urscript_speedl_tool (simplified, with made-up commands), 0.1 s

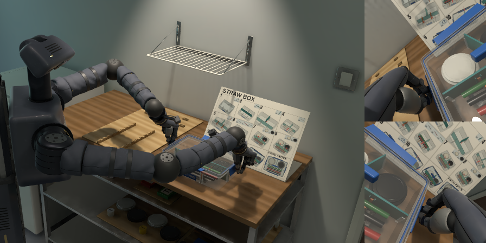R 273 838 1354, 1 100 0, 57 0 82, 0, tips 15 45 124, 23 52 125, 6 52 125, -10 42 56, -22 42 51. L -2 837 1546, 0 100 1, -57 0 -82, 0, tips 15 -42 124, 23 -49 125, 6 -49 125, -10 -42 57, -22 -42 52. Base. Camera 1705, 3 43 90, 100 -6 0

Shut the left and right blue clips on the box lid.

right: speedl(in_tool([0.012, 0.000, 0.004, 0.00, 0.00, 0.00]), a=5)
right: rq_move(255)
right: set_thumb([0.000, 0.000, 0.000])
right: set_index([0.000, 0.000, 0.000])
right: set_middle([0.000, 0.000, 0.000])
right: set_ring([0.001, -0.008, 0.013])
right: set_little([0.007, -0.011, 0.018])
left: speedl(in_tool([0.013, 0.001, -0.002, 0.00, 0.00, 0.00]), a=5)
left: rq_move(255)
left: set_thumb([0.000, 0.000, 0.000])
left: set_index([0.000, 0.000, 0.000])
left: set_middle([0.000, 0.000, 0.000])
left: set_ring([-0.005, 0.001, 0.011])
left: set_little([-0.002, 0.012, 0.017])
set_base([0.000, 0.000, 0.00])
